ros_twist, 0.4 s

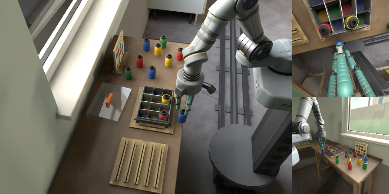R 433 208 93, 1 0 -100, 50 -87 0, 34. Base. Camera 473 953 1046, 11 -63 -77, -98 -18 1

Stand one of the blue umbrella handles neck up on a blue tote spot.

twist: {linear: {x: -0.001, y: 0.001, z: -0.012}, angular: {x: 0.00, y: 0.00, z: 0.00}}
gripper: {position: 0.028}
cmd_vel: {linear: {x: 0.000, y: 0.000}, angular: {z: 0.000}}
